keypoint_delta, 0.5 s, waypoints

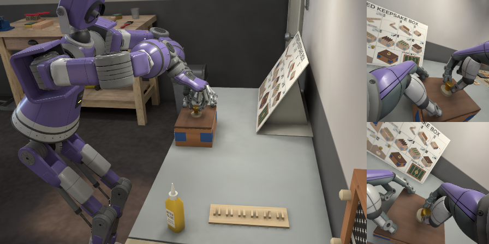R 13 530 1140, -1 100 1, 95 1 -31, 18, tips 14 29 124, 24 62 126, 6 62 125, -10 41 58. L 24 553 1206, -9 61 -79, -98 7 17, 88, tips 19 4 125, 23 -99 126, 9 -99 125, -10 -41 65. Base. Camera 1507, -3 46 89, 100 6 0

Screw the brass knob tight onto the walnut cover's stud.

R500501500533500510468500488t503518494i499489497m500493497r500501498 L501503500494502504502504501t496501500i500500500m497500501r500500499 B500500500
